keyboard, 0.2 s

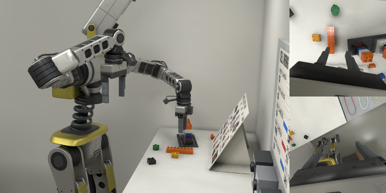R -106 317 1458, 0 100 0, -41 0 -91, 110. L 188 576 1929, -1 100 1, 37 -1 93, 50. Base. Camera 687, 0 21 98, 100 -1 0

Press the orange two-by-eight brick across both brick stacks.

L> a5 f29 s18 q8
